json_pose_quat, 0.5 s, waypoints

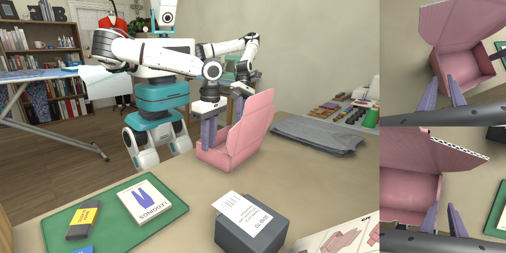R 516 -137 868, 0 0 -100, 8 -100 0, 26. L 473 120 875, 38 -43 -82, -11 -90 42, 26. Base. Camera 944 -595 1213, -69 60 -40, 66 75 0
{"right": {"position": [0.516, -0.137, 0.868], "rotation": [0.001, -0.999, -0.041, -0.001], "gripper": 0.026}, "left": {"position": [0.473, 0.120, 0.875], "rotation": [0.222, 0.954, -0.010, 0.200], "gripper": 0.026}, "base": [0.000, 0.000, 0.000]}

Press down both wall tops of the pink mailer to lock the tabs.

{"right": {"position": [0.516, -0.137, 0.856], "rotation": [-0.005, -0.999, -0.041, 0.001]}, "left": {"position": [0.467, 0.122, 0.853], "rotation": [0.259, 0.937, -0.025, 0.234]}}
